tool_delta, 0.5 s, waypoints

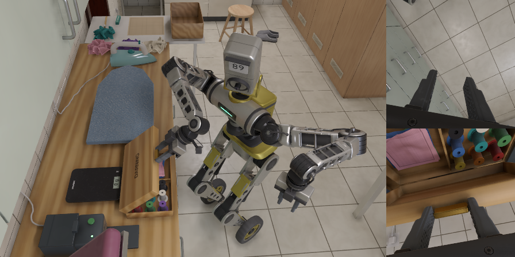R -107 943 812, -72 70 -6, 8 0 -100, 50. L 347 953 602, 0 100 0, 79 0 -61, 40. Base. Camera 1128, 2 70 71, 100 -3 0

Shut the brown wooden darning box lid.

R510500500500500500497 L500500500 B500500500
